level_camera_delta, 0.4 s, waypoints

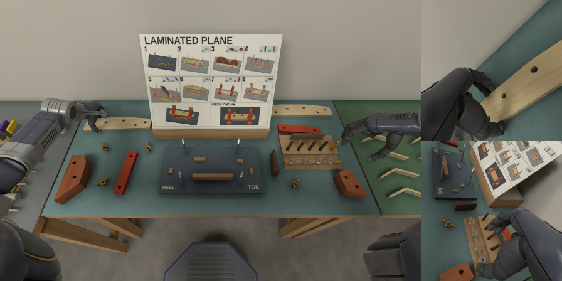R 412 489 289, -11 99 -13, -77 -1 63, 61, tips 15 9 124, 24 85 126, 7 85 125, -10 40 66, -22 39 60. L -446 651 503, -14 99 1, 4 2 -100, 54, tips 15 -11 124, 23 -80 125, 6 -79 125, -10 -40 66, -22 -39 59. Base. Head 0 57. Camera 667, 0 84 54, 100 0 0

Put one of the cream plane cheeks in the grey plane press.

R509526489494468502501t500500500i500500500m500500500r500499500l500500500 L500472491499501500483t502467493i499519498m499517496r500500496l502500495 B500500500
